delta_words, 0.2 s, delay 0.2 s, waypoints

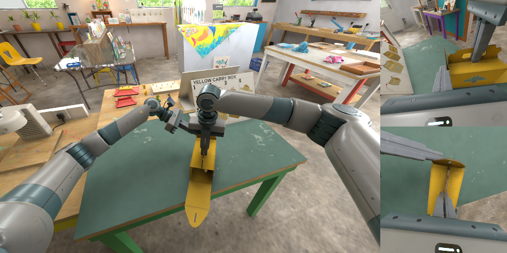R 61 496 421, 0 100 0, 98 0 -18, 3. L 47 498 533, 85 51 -14, -16 0 -99, 0. Base. Head 10 40. Camera 613, 0 65 76, 100 0 0

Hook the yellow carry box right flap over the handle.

R right 1 down 5 near 1 tipaway 0 close 2 L right 2 up 37 near 18 tipaway 0 B500500500
